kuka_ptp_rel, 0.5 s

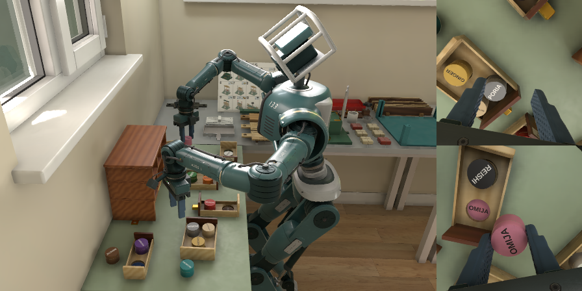R joints 110 39 -117 102 -77 73 -81, 461 -174 114, -1 0 -100, -67 -74 0, 40. L joints 96 67 -97 104 92 -88 68, 439 341 121, -1 0 -100, 51 -86 0, 56. Torso joints 351. Base. Camera 291 1267 851, 2 -88 -47, -100 -3 1

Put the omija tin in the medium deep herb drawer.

R: PTP_REL {A1 -6.84, A2 -8.74, A3 0.68, A4 -12.86, A5 -0.64, A6 -2.21, A7 -1.97}
R: GRIP(31.4)
